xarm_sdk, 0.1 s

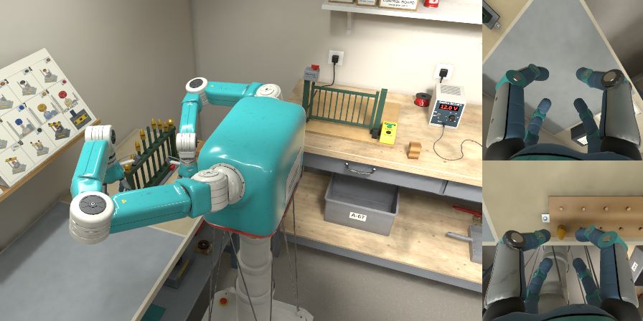R 281 -41 103, 1 0 -100, -71 -70 -1, 45, tips 0 -29 123, 30 0 123, 0 29 123, -29 0 123. L 367 278 299, -1 0 -100, -100 -7 1, 50, tips 0 32 123, 32 0 123, 0 -32 123, -32 0 123. Base. Camera -338 1038 1132, 29 -75 -59, -94 -35 -1
right.set_servo_cartesian([281.5, -40.9, 103.4, -179.7, -0.7, -45.3])
right.set_gripper_position(303)
right.move_thumb(0.0, -29.2, 123.2)
right.move_index(30.2, 0.0, 123.4)
right.move_middle(0.0, 29.2, 122.7)
right.move_ring(-29.0, 0.0, 122.7)
left.set_servo_cartesian([367.1, 278.4, 299.4, 179.6, 0.3, -86.2])
left.set_gripper_position(338)
left.move_thumb(0.0, 31.6, 123.4)
left.move_index(31.6, 0.0, 123.1)
left.move_middle(0.0, -32.0, 123.1)
left.move_ring(-31.6, 0.0, 123.2)
base.move(0.0, 0.0, 0.0)

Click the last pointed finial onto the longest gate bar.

right.set_servo_cartesian([271.0, -38.6, 74.2, -179.6, -0.6, -45.3])
right.set_gripper_position(306)
right.move_index(30.1, 0.0, 123.5)
right.move_middle(0.0, 29.5, 122.8)
right.move_ring(-30.1, 0.0, 122.6)
left.set_servo_cartesian([367.3, 278.4, 299.3, 179.5, 0.3, -86.2])
left.set_gripper_position(341)
left.move_thumb(0.0, 31.8, 123.4)
left.move_index(32.5, 0.0, 122.7)
left.move_middle(0.0, -32.4, 123.3)
left.move_ring(-32.4, 0.0, 123.2)
base.move(0.1, 0.0, 0.0)
